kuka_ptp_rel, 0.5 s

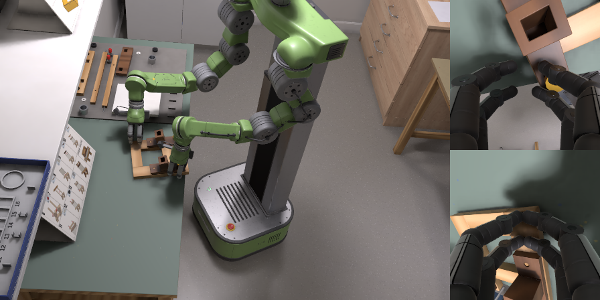R joints -1 -5 40 74 160 121 -99, 539 -100 32, 18 37 -91, -40 -82 -41, 0, tips 18 -9 145, 18 4 144, -18 5 144, -18 -8 146. L joints -11 -33 78 63 135 129 -166, 447 119 49, 8 -4 -100, -66 -75 -2, 24, tips 19 23 145, 18 -17 144, -18 -17 144, -18 17 144. Torso joints 691. Base. Camera 944 1209 1579, -36 -55 -76, -89 44 10

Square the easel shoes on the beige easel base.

R: PTP_REL {A1 0.14, A2 -0.20, A3 0.30, A4 0.18, A5 -0.22, A6 0.47, A7 -0.29}
R: GRIP(0.5)
L: PTP_REL {A1 -0.47, A2 -2.14, A3 2.87, A4 1.91, A5 -2.39, A6 3.48, A7 2.21}
L: GRIP(50.9)
L: SET_thumb({thumb_x 0.0, thumb_y 20.7, thumb_z 2.5})
L: SET_index({index_x 0.0, index_y -27.0, index_z 4.5})
L: SET_middle({middle_x 0.0, middle_y -26.9, middle_z 4.5})
L: SET_ring({ring_x 0.0, ring_y 27.5, ring_z 4.4})
